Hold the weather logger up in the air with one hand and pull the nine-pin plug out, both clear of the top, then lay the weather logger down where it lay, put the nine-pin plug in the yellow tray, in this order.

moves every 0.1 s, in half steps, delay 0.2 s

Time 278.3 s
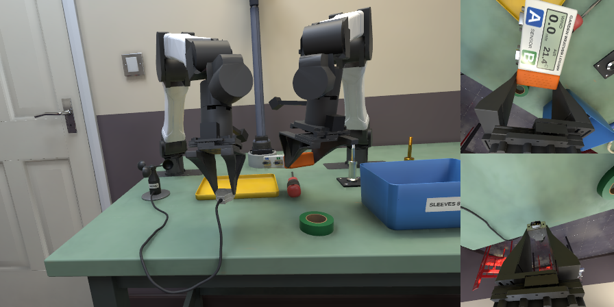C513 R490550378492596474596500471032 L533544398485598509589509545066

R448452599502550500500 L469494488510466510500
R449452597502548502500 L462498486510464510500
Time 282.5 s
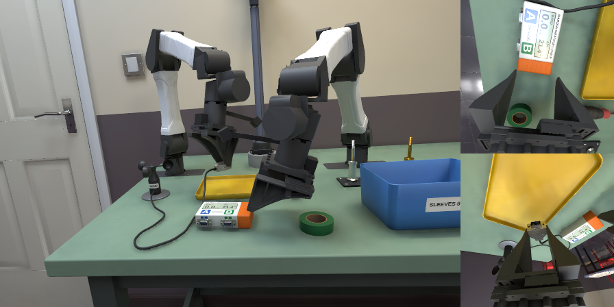C513 R490551426481597483563499422032 L507555382466594508521499598075

R519554520 L536436515
R508542510 L523460509
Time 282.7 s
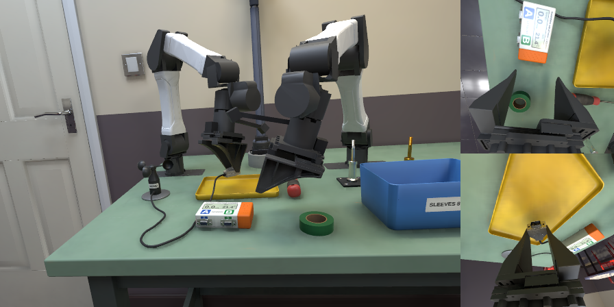C513 R495557430481597483563499422032 L512546383465593507521500598075

R503532505 L511478506498500502500
R502520502
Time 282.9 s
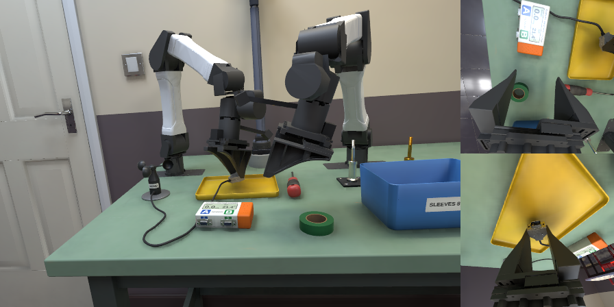C513 R497562432480597483563499422032 L515540385465593507521500598075

R500512502500500502520
hold
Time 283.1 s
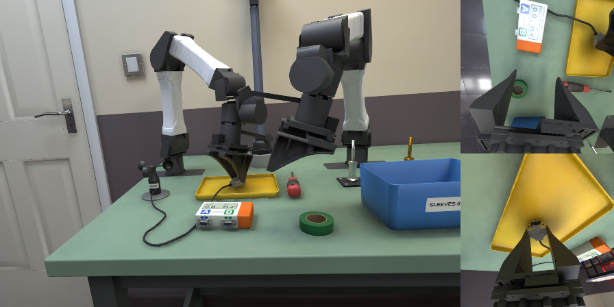C513 R497565432480597483563499422032 L517539385465593507521500598075

hold
hold
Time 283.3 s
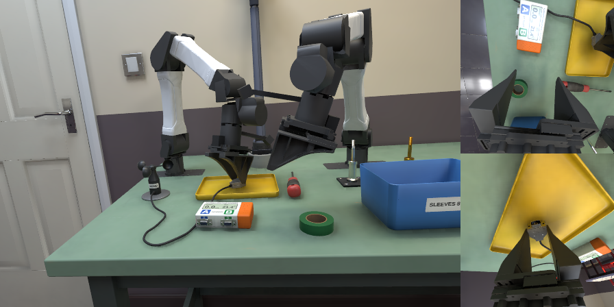C513 R497565432480597483563499422046 L517538385465593507521500598075

R500504500
R500494500
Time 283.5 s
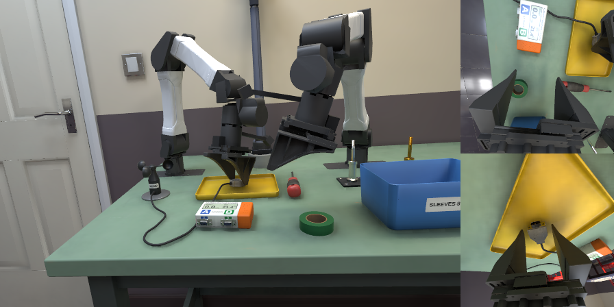C513 R497565432480597484563500422052 L517538385465593507521500598075

R502480500500500500500
R500450500
R502420498
R498396498
